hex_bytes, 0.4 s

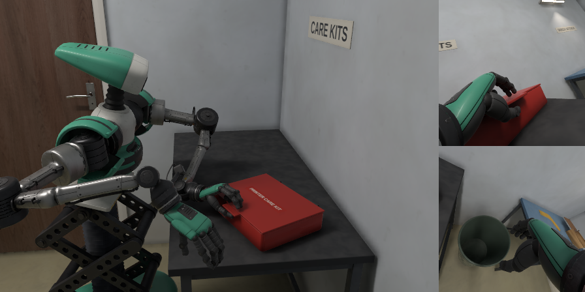R -45 556 708, 8 100 -3, 90 -9 -42, 70, tips 15 4 125, 21 89 125, 4 90 126, -12 90 122, -28 92 108. L 46 643 1045, 69 48 -54, -51 85 11, 31, tips 15 -23 125, 24 -69 125, 6 -69 125, -10 -41 66, -21 -39 60. Base. Camera 716, 0 37 93, 100 0 0

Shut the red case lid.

80080080080080080045D8008008008008008008008008008008008008008008009578127F27867F57E55E77FC8D280080071B80680072D803800800800800800800800800800
